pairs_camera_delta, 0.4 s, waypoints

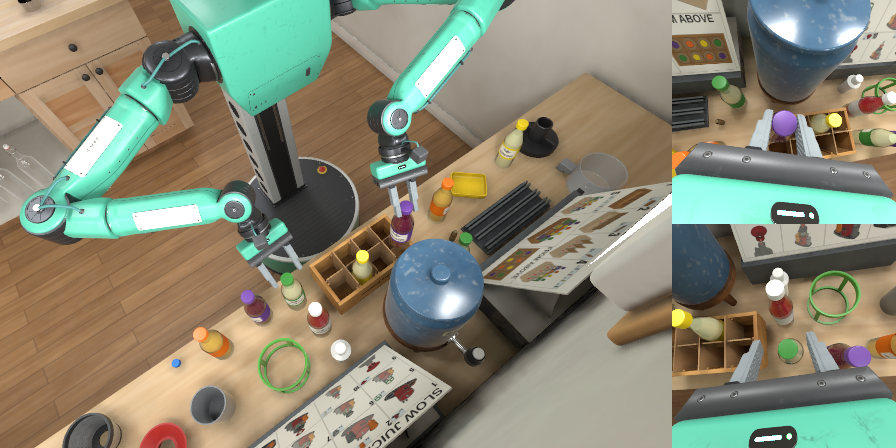R -118 115 901, 42 78 47, -77 58 -27, 59. L 159 -35 880, 24 88 42, -94 32 -12, 30. Camera 1055, -5 -48 -88

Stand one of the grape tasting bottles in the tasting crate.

R: position x=+0 y=+0 z=+0 | L: position x=+0 y=+25 z=+47 rotation rx=-0.1 ry=+0.1 rz=+0.0 grip=-30
